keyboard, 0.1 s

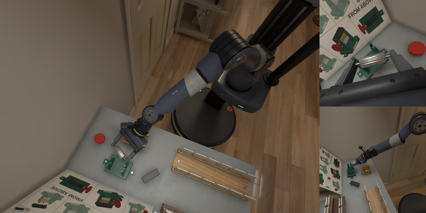R -102 744 120, -58 60 -55, -64 8 77, 81. Camera 859, 8 91 41, 100 -9 0

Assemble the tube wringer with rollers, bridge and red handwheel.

> a2 r3 s7 q4 j1 x10
